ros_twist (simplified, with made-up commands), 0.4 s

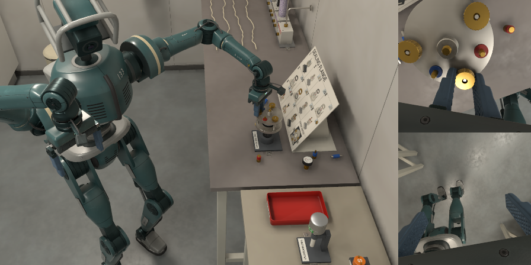R 388 -278 543, 0 0 -100, 0 -100 0, 110. L 376 526 177, 0 0 -100, 10 -100 0, 24. Base. Camera 1142 -597 1337, -51 51 -69, 73 69 -3

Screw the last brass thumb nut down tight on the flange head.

right_twist: {linear: {x: 0.000, y: 0.000, z: 0.000}, angular: {x: 0.00, y: 0.00, z: 0.00}}
right_gripper: {position: 0.110}
left_twist: {linear: {x: -0.001, y: -0.001, z: 0.000}, angular: {x: 0.01, y: 0.00, z: -2.08}}
left_gripper: {position: 0.000}
cmd_vel: {linear: {x: 0.000, y: 0.000}, angular: {z: 0.000}}
